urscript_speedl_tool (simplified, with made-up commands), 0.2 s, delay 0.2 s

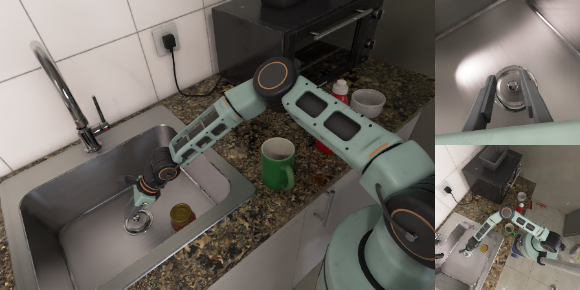R -368 736 501, -67 72 -18, -26 0 97, 33. Camera 801, -8 68 73, 99 11 0

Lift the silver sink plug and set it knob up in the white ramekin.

speedl(in_tool([-0.015, -0.004, 0.014, 0.00, 0.00, 0.00]), a=5)
rq_move(149)
